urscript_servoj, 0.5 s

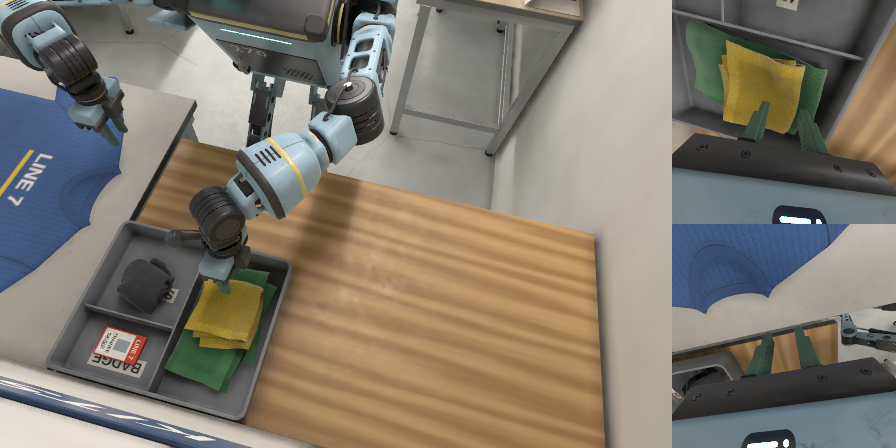R joints 142 57 -100 119 103 -90 -27, 444 -255 935, 0 0 -100, -100 2 0, 30. L joints 134 9 -111 52 -74 75 -50, 696 104 899, 18 -2 -98, -98 1 -18, 40. Torso joints 335. Base. Camera 933 344 1698, -46 -7 -89, -24 97 5
servoj([2.4815, 0.9863, -1.7513, 2.0851, 1.7939, -1.5732, -0.4738]) # right
rq_move(185) # right
servoj([2.3470, 0.1631, -1.9378, 0.9069, -1.2989, 1.3044, -0.8772]) # left
rq_move(162) # left
set_torso([0.335])
set_base([0.000, 0.000, 0.0000])

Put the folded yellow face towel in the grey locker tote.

servoj([2.4849, 0.9868, -1.7493, 2.0851, 1.7965, -1.5759, -0.4739]) # right
servoj([2.5268, 0.2016, -1.8907, 1.1415, -1.1587, 1.4866, -0.7081]) # left
set_torso([0.334])
set_base([0.000, 0.000, 0.0001])
